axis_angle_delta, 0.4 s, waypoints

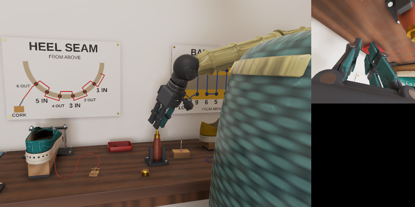R 664 69 127, 47 27 -84, -52 86 -1, 19. Camera -180 319 315, 95 -27 -14, -27 -96 2

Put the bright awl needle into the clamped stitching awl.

position: -4.9 -7.8 -2.0; rotation: 0.10 -0.14 -0.99 9.8
